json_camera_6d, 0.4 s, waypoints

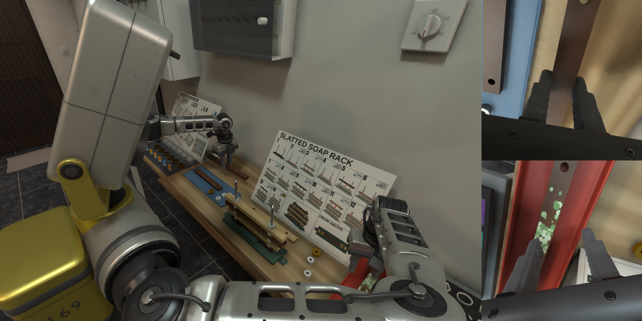R 322 287 619, 1 85 53, -96 -14 26, 44. L -65 19 1077, 2 85 52, 73 -37 58, 23. Base. Camera 1425, -1 -85 -52
{"right": {"position": [0.322, 0.287, 0.619], "rotation": [-0.293, 0.509, -0.809, -0.956, -0.144, 0.255], "gripper": 0.044}, "left": {"position": [-0.065, 0.019, 1.077], "rotation": [-0.682, -0.369, 0.631, 0.731, -0.366, 0.576], "gripper": 0.023}, "base": [0.000, 0.000, 0.000]}

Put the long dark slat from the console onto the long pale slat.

{"right": {"position": [0.285, 0.280, 0.626], "rotation": [0.437, 0.470, -0.767, -0.899, 0.238, -0.367], "gripper": 0.044}, "left": {"position": [-0.039, 0.015, 0.968], "rotation": [-0.682, -0.370, 0.631, 0.732, -0.363, 0.577], "gripper": 0.017}, "base": [0.000, 0.000, 0.000]}
